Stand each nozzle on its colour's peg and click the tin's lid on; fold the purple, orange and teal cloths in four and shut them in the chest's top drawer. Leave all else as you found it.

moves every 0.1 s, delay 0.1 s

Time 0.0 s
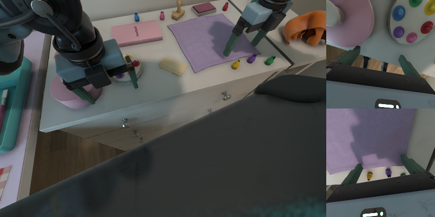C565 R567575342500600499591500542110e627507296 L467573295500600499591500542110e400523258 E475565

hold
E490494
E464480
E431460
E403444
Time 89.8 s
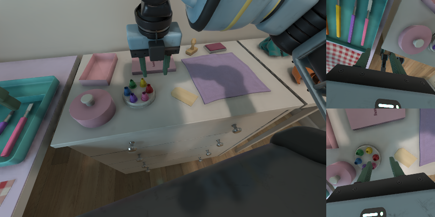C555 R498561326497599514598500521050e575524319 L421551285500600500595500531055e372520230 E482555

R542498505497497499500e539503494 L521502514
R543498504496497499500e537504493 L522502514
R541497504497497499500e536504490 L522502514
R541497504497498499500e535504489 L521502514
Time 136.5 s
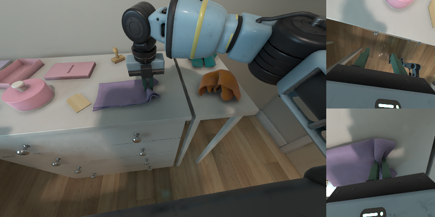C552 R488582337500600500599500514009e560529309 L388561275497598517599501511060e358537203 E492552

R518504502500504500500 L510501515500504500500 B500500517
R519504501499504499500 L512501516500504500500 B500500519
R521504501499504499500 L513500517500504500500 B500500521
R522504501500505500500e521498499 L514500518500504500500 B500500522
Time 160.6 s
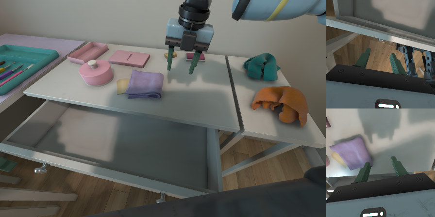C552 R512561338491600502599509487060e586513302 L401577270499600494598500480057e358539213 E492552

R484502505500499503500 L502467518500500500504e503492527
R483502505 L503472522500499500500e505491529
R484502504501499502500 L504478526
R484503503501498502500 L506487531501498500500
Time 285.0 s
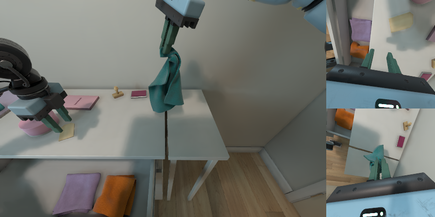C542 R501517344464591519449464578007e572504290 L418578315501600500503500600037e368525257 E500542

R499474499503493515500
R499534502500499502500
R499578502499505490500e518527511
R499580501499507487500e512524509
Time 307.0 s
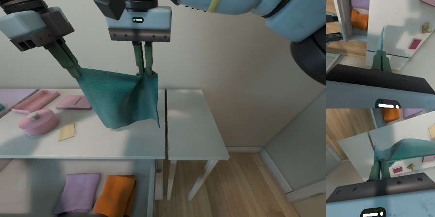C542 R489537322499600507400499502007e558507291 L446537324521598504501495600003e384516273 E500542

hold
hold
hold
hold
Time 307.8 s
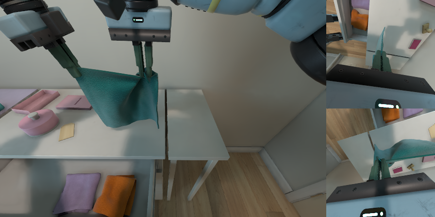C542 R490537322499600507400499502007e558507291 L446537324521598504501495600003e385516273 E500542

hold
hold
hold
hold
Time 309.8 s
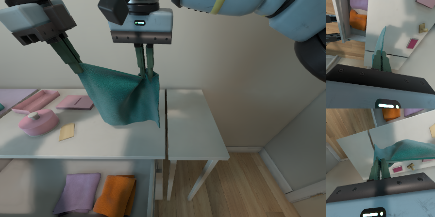C542 R491538323499600510400499500006e560507291 L449532325514599510499490600003e390511275 E500542

R504506504503498499500 L516480506507498508500
R503506503504498499500 L516480506507498509500e523478502
R503505503504498499500 L516480505507498508500
R504504503503497499500 L516479504507499508500
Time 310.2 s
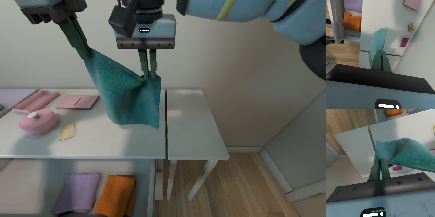C542 R492540325500599515400501497006e562508292 L456524327501598519498481598003e400502276 E500542

R503505504503497499500 L515480505506499508500
R503505504503498499500 L514482505506499507500
R503505503503498500500 L512484504505499506500
R502504501502498500500 L508488503504499505500
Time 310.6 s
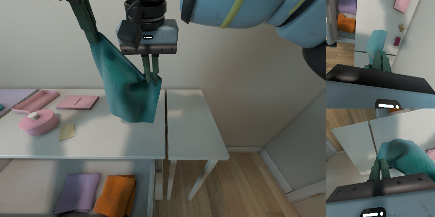C542 R493542326500598519400502494006e565508292 L462516329490596527499473596003e410496277 E500542

R502503501501499499534 L505491502503499504500
L502494501502499502500
R501503501
R500501500
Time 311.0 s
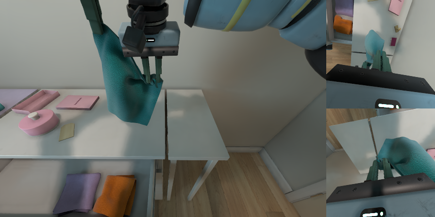C542 R494543327501598521400502492029e565509292 L464513330485594530499469595003e413494277 E500542

hold
hold
hold
hold
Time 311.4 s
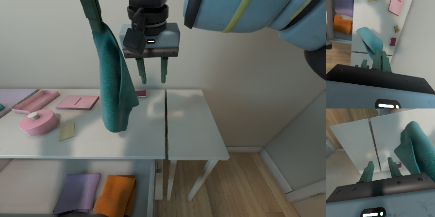C542 R494543327501598521400502492040e565509292 L464513330485594530499469595003e413494277 E500542

hold
hold
R503501499501504501500
R505502498501509502500
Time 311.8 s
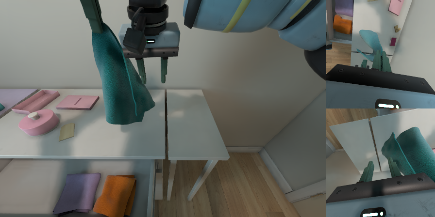C542 R494543326501598521400502493040e566509292 L464513330485594530499469595003e413494277 E500542

R508503497500513504500
R510504496500516504500
R511504496501517504500
R511503496501518505500e514497497
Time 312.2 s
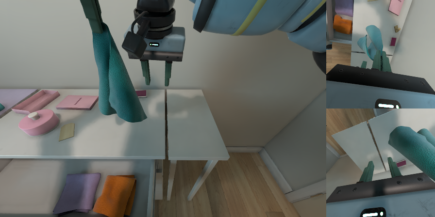C542 R498545325500598522401497513040e571509292 L464513330485594530499469595003e413494277 E500542

R511503496500518505500
R511503496500517504500
R511504496501517504500
R511504496501517504500
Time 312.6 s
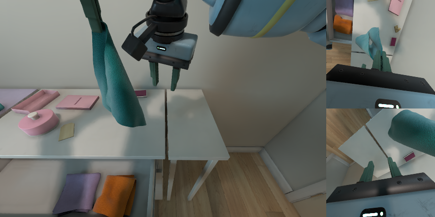C542 R502546323500597523408490539040e577509291 L464513330485594530499469595003e413494277 E500542

R511504496501518504500
R511504496500518505500
R511504496500517505500e512497496
R511504496501517504500
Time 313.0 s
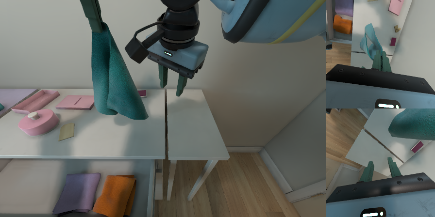C542 R507548322499597525423484561040e583509290 L464513330485594530499469595003e413494277 E500542

R510503496501518504500
R508504496500518505500
R505505496499515508500
R502505497499513511500
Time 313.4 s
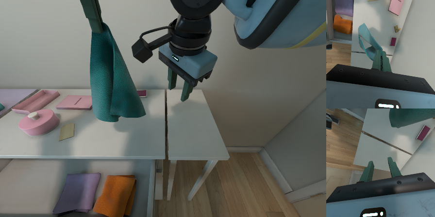C542 R511550320499597526443478579040e587509289 L464513330485594530499469595003e413494277 E500542

R500505497499513513500
R499505497499512513500
R498505497499512513500
R497505497498512513500e516507496
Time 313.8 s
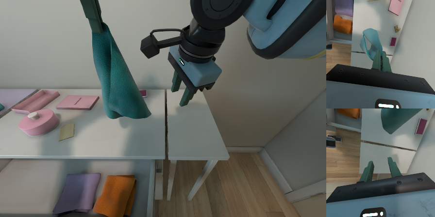C542 R511552319486595526463470588040e594513288 L464513330485594530499469595003e413494277 E500542

R498506498498512513500e515507496
R498505498499512513500e515508496
R498505498499512514500
R498505498499513514500
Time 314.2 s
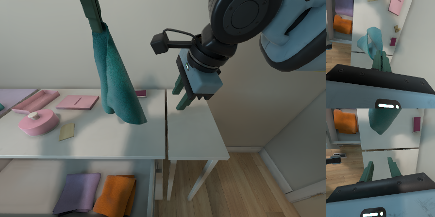C542 R510554318472592528487467594040e601517286 L464513330485594530499469595003e413494277 E500542

R498505498499513513500
R498505497498512513500
R498505498498512513500
R499504499499512513500
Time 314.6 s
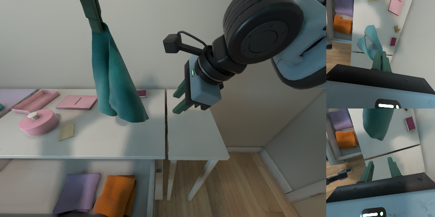C542 R509556317460586533511469594040e607521285 L464513330485594530499469595003e413494277 E500542

R499504498499512513500
R499504498499512514500e514508493
R499504499499512514500
R499504499499512513500
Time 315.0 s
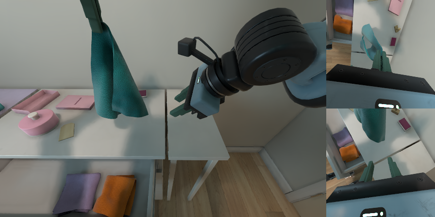C542 R509558316450577540534475591040e613525282 L464513330485594530499469595003e413494277 E500542

R499505499499512513500
R499504498498512513500
R500504499498512513500
R500504499499512513500
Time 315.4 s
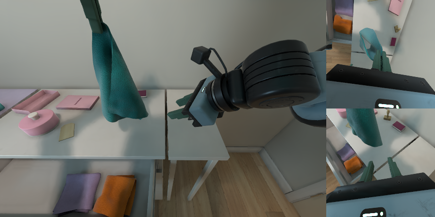C542 R508560315444568548554486583040e616531281 L464513330485594530499469595003e413494277 E500542

R500504499499511512500
R500503499499510510500
R500502499499508508500
R500502500500505505500
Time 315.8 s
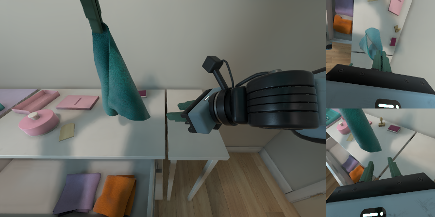C542 R508562315442559556568497573040e617536281 L464513330485594530499469595003e413494277 E500542

R500501500500502503500
hold
hold
hold
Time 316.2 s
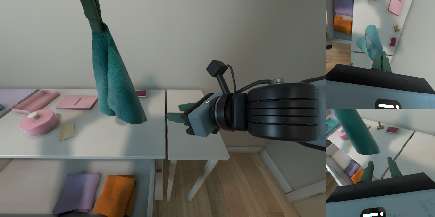C542 R508562315441557558570500571040e618537281 L464513330485594530499469595003e413494277 E500542

hold
hold
hold
hold
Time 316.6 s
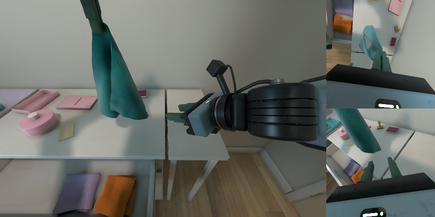C542 R508562315441557558570500571040e618537281 L464513330485594530499469595003e413494277 E500542

hold
hold
hold
hold
